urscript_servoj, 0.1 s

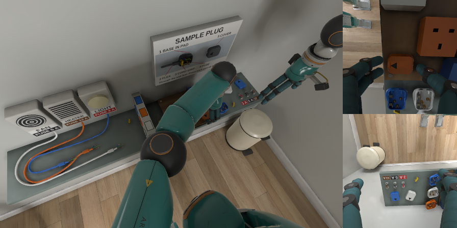R joints 67 94 -52 108 101 -92 -61, 397 -409 174, -1 -1 -100, -5 100 -1, 126, tips 0 -75 146, 12 74 147, -12 74 147. L joints 96 -10 -68 33 -102 85 63, 469 -185 36, 1 0 -100, 100 5 1, 58, tips 0 38 145, 12 -37 147, -12 -37 147. Torso joints 483. Base. Camera 212 94 633, 43 -21 -88, -35 -93 5
servoj([1.1765, 1.6406, -0.8995, 1.8798, 1.7546, -1.6078, -1.0624]) # right
rq_move(0) # right
set_thumb([0.000, -0.075, 0.146]) # right
set_index([0.012, 0.074, 0.147]) # right
set_middle([-0.012, 0.074, 0.147]) # right
servoj([1.6797, -0.1723, -1.1930, 0.5748, -1.7747, 1.4911, 1.1068]) # left
rq_move(137) # left
set_thumb([0.000, 0.038, 0.145]) # left
set_index([0.012, -0.037, 0.147]) # left
set_middle([-0.012, -0.037, 0.147]) # left
set_torso([0.483])
set_base([0.000, 0.000, 0.0000])

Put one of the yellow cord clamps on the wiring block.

servoj([1.6988, -0.1589, -1.1831, 0.5907, -1.7641, 1.5106, 1.1125]) # left
rq_move(138) # left
set_middle([-0.012, -0.038, 0.146]) # left
